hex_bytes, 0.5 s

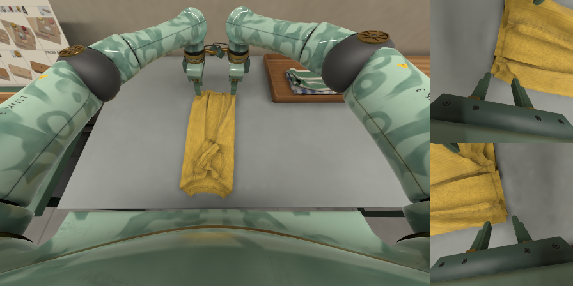R 75 417 468, 1 100 1, 7 -1 100, 45. L -65 420 469, 0 100 0, -7 0 -100, 45. Base. Head 0 63. Camera 1270, 0 89 45, 100 0 0

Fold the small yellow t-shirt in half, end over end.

80F80481C8117FE80097F82E7E38207E18037FB96C800800800800800
